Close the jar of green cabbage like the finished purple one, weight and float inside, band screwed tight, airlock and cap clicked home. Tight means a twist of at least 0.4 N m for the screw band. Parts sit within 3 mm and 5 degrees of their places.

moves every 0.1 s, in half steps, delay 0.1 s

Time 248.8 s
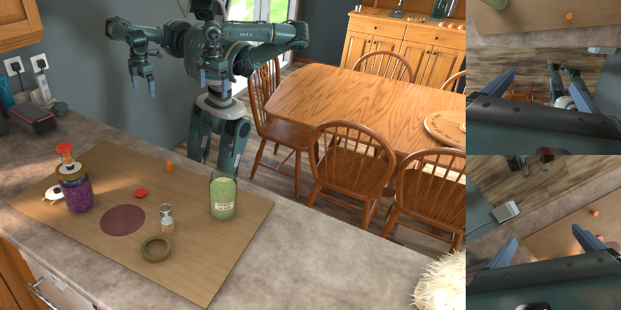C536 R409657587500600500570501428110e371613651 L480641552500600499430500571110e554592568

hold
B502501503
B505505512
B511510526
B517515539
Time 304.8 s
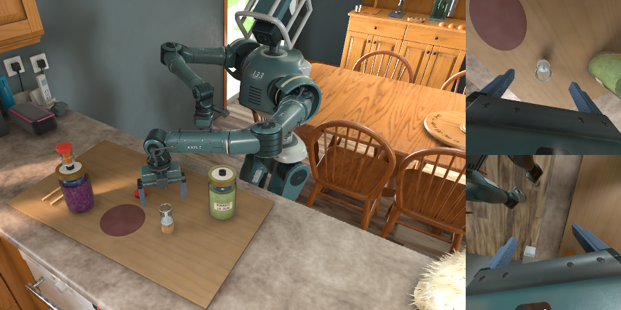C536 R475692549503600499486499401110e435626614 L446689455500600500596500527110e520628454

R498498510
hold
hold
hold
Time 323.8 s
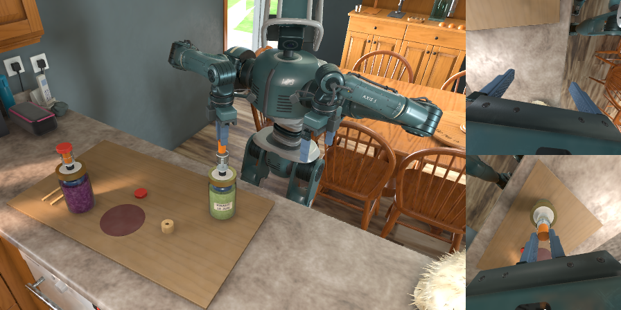C536 R490647479499600500539500408022e456603544 L556640455500600500571500570110e625615461

R500524500
R500528500
R500530500
R500526500
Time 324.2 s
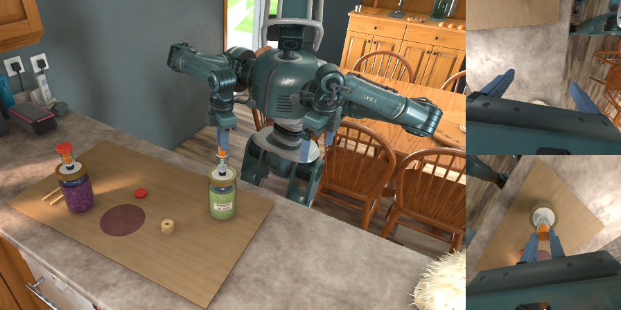C536 R490651479499600500539500408022e454606544 L556640455500600500571500570110e625615461

R500520500
R500512500
hold
hold
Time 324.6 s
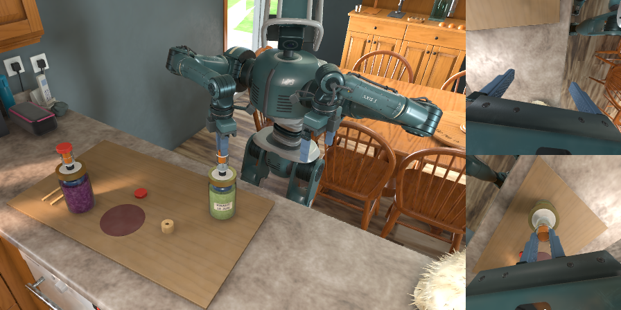C536 R490656479500600500539500408022e453608544 L556640455500600500571500570110e625615461

hold
R500498500500500500512
hold
hold
hold
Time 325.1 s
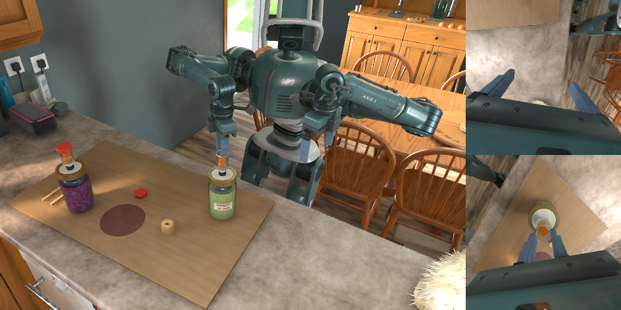C536 R490656479500600500539500408033e453608544 L556640455500600500571500570110e625615461

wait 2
R492484499500500500531
R478472498
R450486497
R423514501e471508523
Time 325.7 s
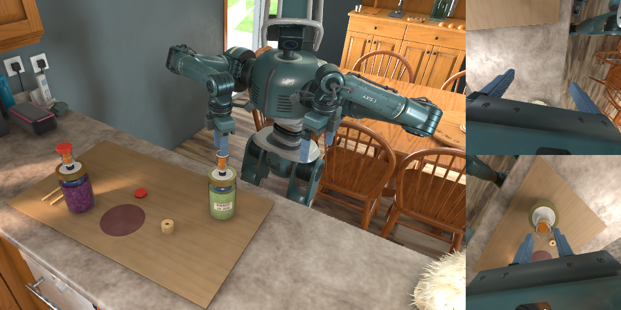C536 R488653479499600500539500408045e453607544 L556640455500600500571500570110e625615461

R404538503
R401548507
R405558512
R404562516
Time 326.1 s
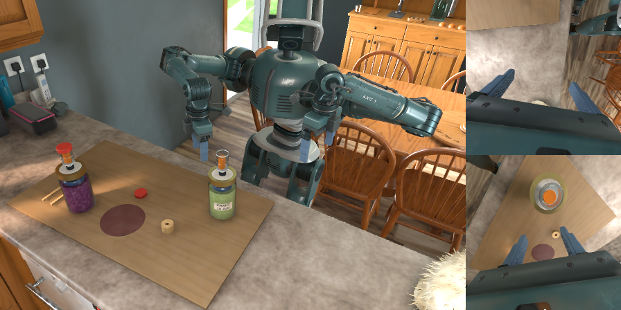C536 R468660479500600500539500408065e444612551 L556640455500600500571500570110e625615461

R407564520
R409564522
R412566525
R414568527
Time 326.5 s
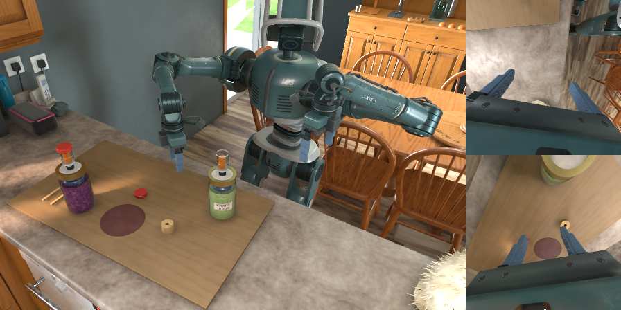C536 R451671483500600500539500408065e438618556 L556640455500600500571500570110e625615461

R417570532
R417570534
R420570537
R424574539e482528533
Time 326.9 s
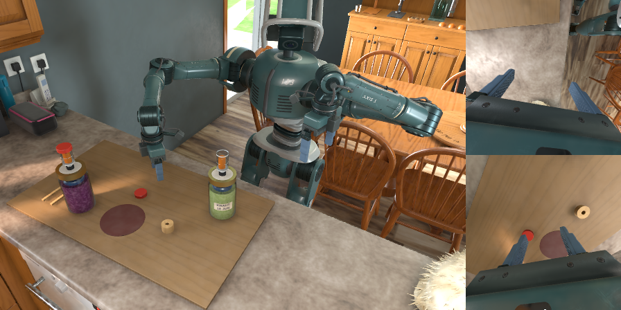C536 R434686489500600500539500408065e432626563 L556640455500600500571500570110e625615461

R428578540
R436576539
R454568530
R472556521
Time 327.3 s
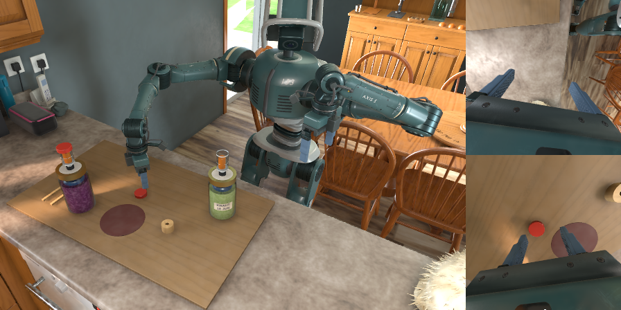C536 R419701496501600500539500408065e429633570 L556640455500600500571500570110e625615461

R488530510
R495510503
hold
hold
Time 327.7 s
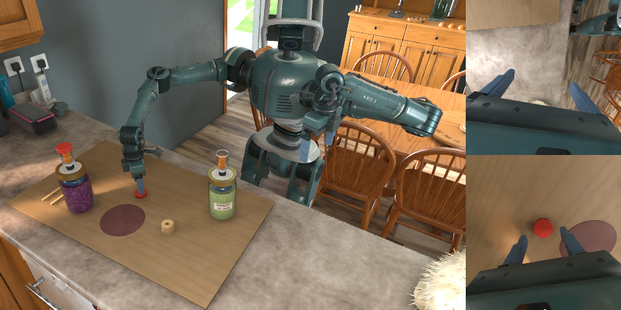C536 R415709499500600500538500408065e428637571 L556640455500600500571500570110e625615461

R502518498
R502536498
R502540500
R500528500
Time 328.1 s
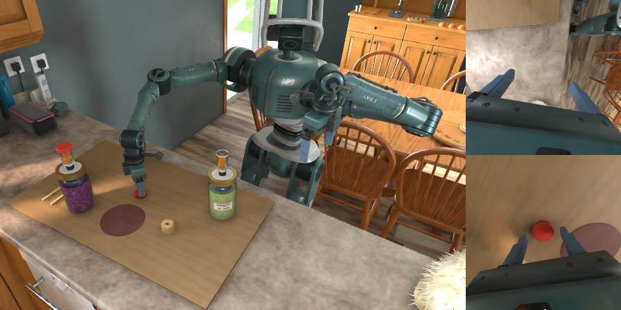C536 R415714499500600500538500408065e429638570 L556640455500600500571500570110e625615461

R500520500
R500518500
R500512500
hold
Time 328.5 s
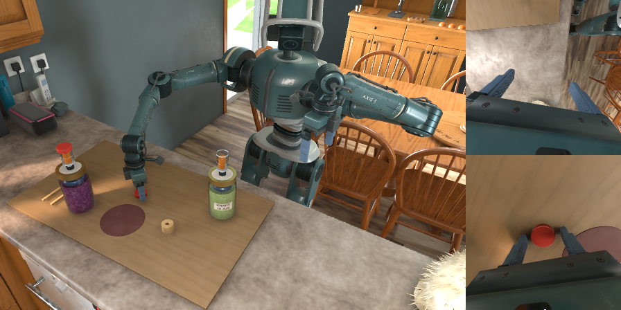C536 R415718499500600500538500408065e429641570 L556640455500600500571500570110e625615461

hold
hold
R500500500500500500470
hold
hold
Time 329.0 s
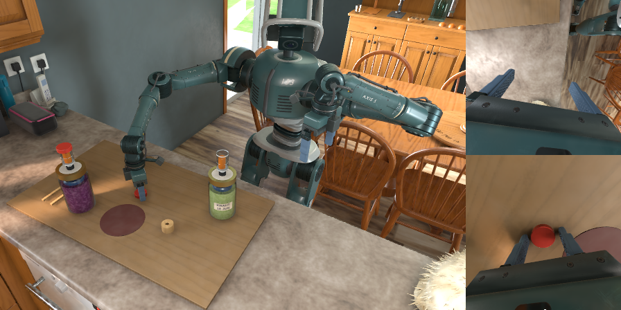C536 R415718499500600500538500408056e429641570 L556640455500600500571500570110e625615461

hold
hold
hold
R500488500
R500468500
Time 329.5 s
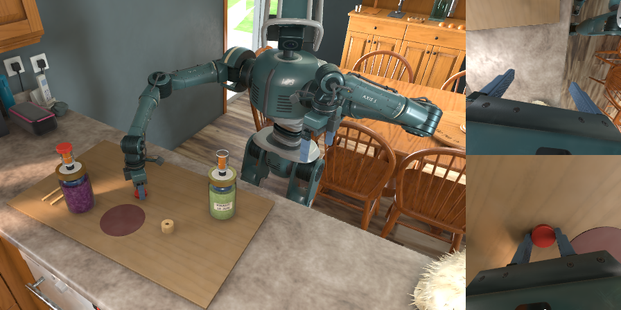C536 R415718499500600500538500408045e429641570 L556640455500600500571500570110e625615461

R507442497
R519420493
R534406490
R547406488
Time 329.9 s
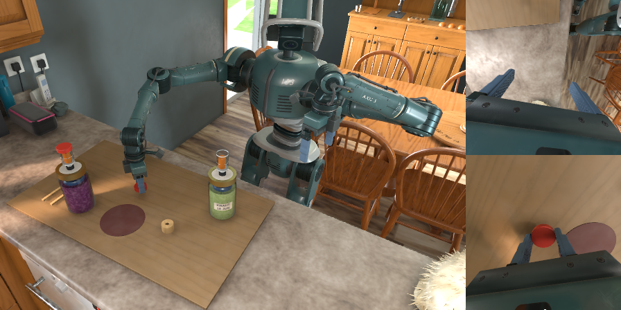C536 R418705498500600499539499408045e428634571 L556640455500600500571500570110e625615461

R556408483
R562412481
R569416480e513450484
R573420478e516452478
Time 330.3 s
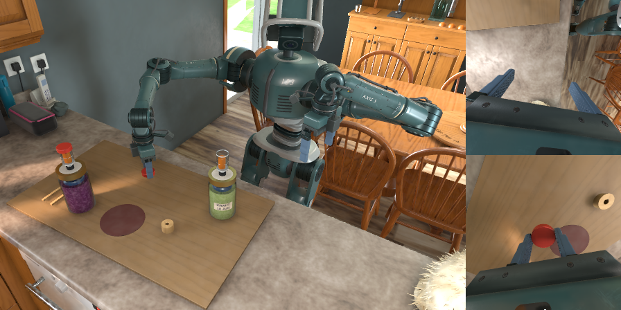C536 R430686495500600500539500408045e430624570 L556640455500600500571500570110e625615461

R577424477
R579428477
R581432476
R586432475
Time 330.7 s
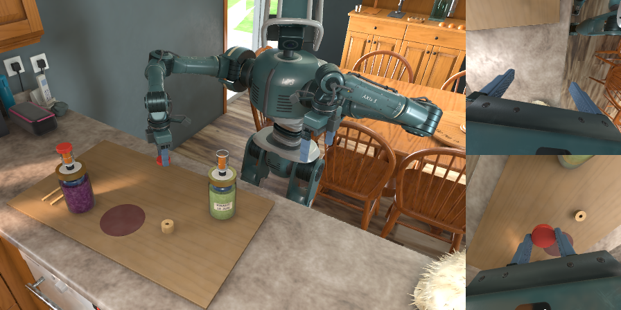C536 R443672492500600500539500408045e433618566 L556640455500600500571500570110e625615461

R588436475
R588440475
R590444475
R592448474
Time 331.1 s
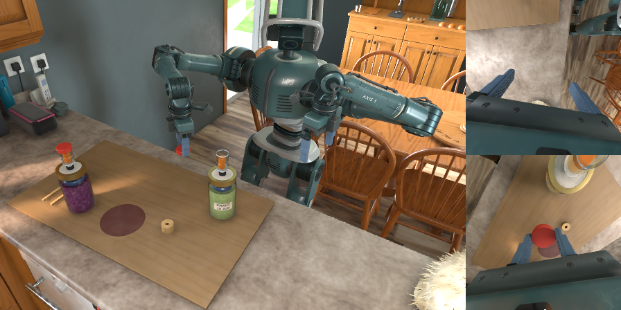C536 R461659487499600500539500408045e439611558 L556640455500600500571500570110e625615461

R594454474e552466456
R596460472
R585472477
R564490481
